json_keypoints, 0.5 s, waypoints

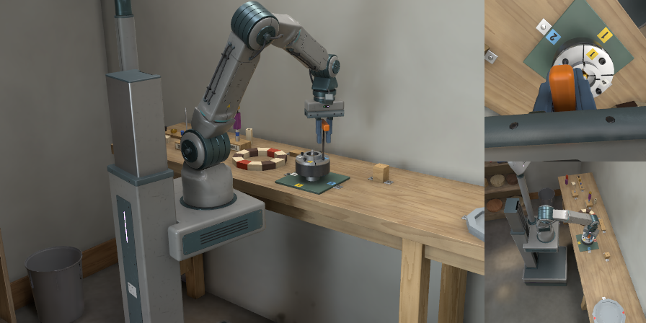R 428 -95 147, -1 1 -100, -86 51 1, 17. Base. Camera -892 -1448 720, 57 76 -32, 79 -61 -4
{"arm": {"points": [428.6, -96.2, 266.8, 443.8, -104.5, 146.6, 411.7, -85.5, 147.1]}, "base": [0.0, 0.0, 0.000]}

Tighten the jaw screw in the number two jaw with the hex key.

{"arm": {"points": [431.0, -96.7, 276.3, 439.7, -94.6, 156.2, 419.7, -95.9, 156.4]}}
